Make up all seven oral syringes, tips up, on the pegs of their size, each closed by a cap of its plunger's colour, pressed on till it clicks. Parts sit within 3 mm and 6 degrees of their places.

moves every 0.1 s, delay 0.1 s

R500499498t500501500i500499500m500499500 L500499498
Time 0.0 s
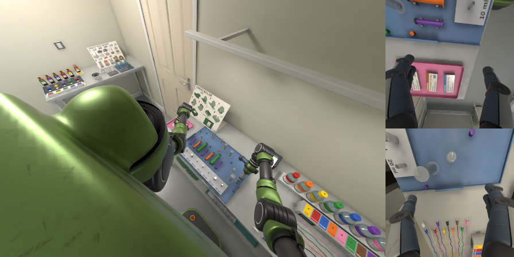C551 R586714325500600501573500568126t500425646i512574647m488574647e570633259 L475714410500600500427500432126t500575645i512426647m488426647e479638338 E547551

R501497502502500499500t500509500i500491500m500491500 L500495502502500500500
R503493507505500498500t500512500i500488500m500488500 L501490507505500499500
R506486515508501496500t500511500i500489500m500489500 L502484514509500499500
R508480520511502494500t500510499i500490499m500490499 L504479519513500498500
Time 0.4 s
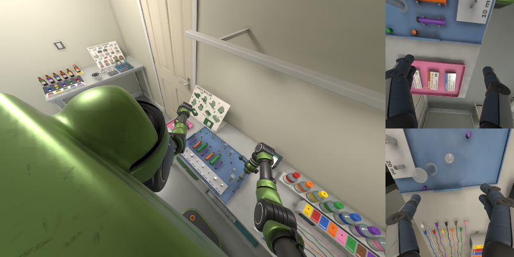C551 R587713327501600503573497568111t500435646i512563647m488563647e570634258 L476712412500600503427502432126t500575645i512426647m488426647e479638338 E547551

R509476522512505491500t500511500i500489500m500489500 L507477521517499497500
R509474519511508488500t500511500i500489500m500489500 L510477519520498496500
R507475513508511486500t500512500i500488500m500488500 L513479515521497495500
R505476505506514485500t500511500i500489500m500489500 L514479512522496494500
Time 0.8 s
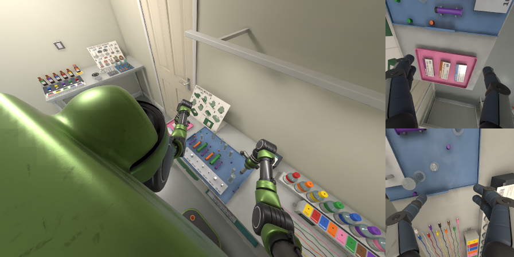C551 R590705334512598515576481562086t500448646i512551647m488551647e568636256 L478705419503598521428517433126t500575645i512426647m488426647e479641334 E547551

R502477500504517484500t500511500i500489500m500489500 L515479509522496493500
R500478496503518485500t500511500i500488500m500488500 L516478506522496492500
R498478493503519486500t500512500i500488500m500488500 L516475503522495492500
R497478491504519487500t500512500i500488500m500488500 L516472500522495491500
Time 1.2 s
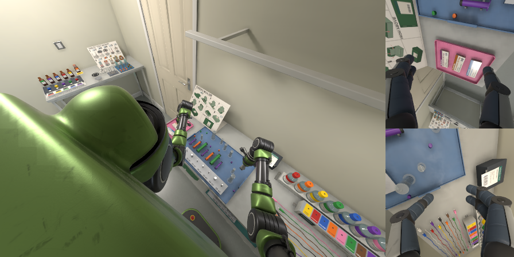C551 R592698335532594515582465546059t500461646i512537647m488537647e564640252 L483698423509589545433539437126t500575645i512426647m488426647e478647325 E547551

R496477489504520487500t500512500i500489500m500489500 L516469496522495490500
R495477487505520488500t500512497i500490498m500490498 L516466493522495489500
R493476485505521489500t500504500i500496500m500496500 L515463490522495488500
R492476483506521489500t500512496i500490497m500490497 L514460488521495488500
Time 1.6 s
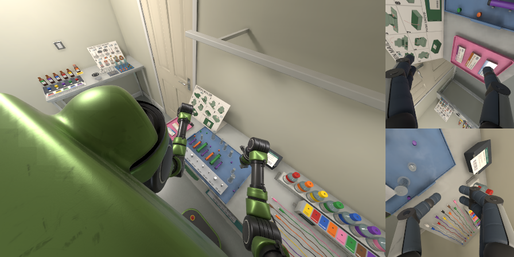C551 R591690332548587510584451525031t500476645i512524646m488524646e559644247 L489688423515574566442561445126t500575645i512426647m488426647e478652313 E547551

R491476482506521490500t500522491i500482494m500482494 L514457485520495487500
R490476481507521491500t500497501i500501501m500501501 L513454483520495487500
R489477480508521492500 L512451480520495486500
R489477480508521493500 L511449477520495485500
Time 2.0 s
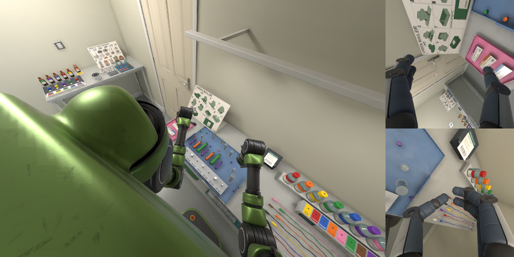C551 R588682327559581504581441501014t500485642i512516645m488516645e555647243 L494674420519554582455579459126t500575645i512426647m488426647e476656301 E547551

R489480482507518495500i500505501m500505501 L510446473519496484500
R491484484506515496500 L508444470518496484500
R494490489504510498500 L507442467518497483500
R497494493 L506441465517497483500
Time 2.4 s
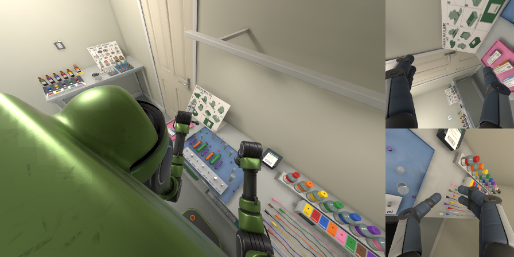C551 R585676321564577497575437480032t500475645i512524647m488524647e553650238 L497656412522531592473593475126t500575645i512426647m488426647e474658289 E547551

L505442464516497483500
L504444465515498484500
L503451468513498486500
L501461474511499489500
